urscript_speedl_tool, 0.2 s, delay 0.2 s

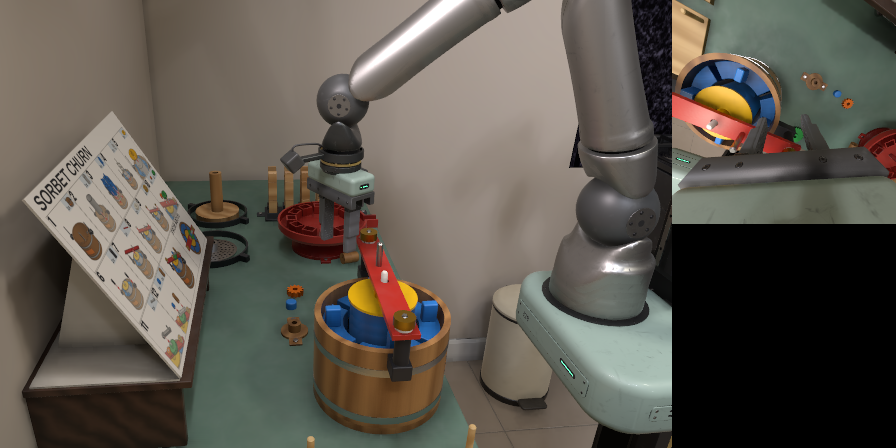R 16 402 828, 0 100 -1, -63 0 78, 48. Base. Camera 632, 1 41 91, 100 -3 0

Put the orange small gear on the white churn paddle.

speedl(in_tool([-0.061, 0.219, 0.081, 0.00, 0.00, 0.00]), a=5)
rq_move(144)
set_base([0.000, 0.000, 0.00])
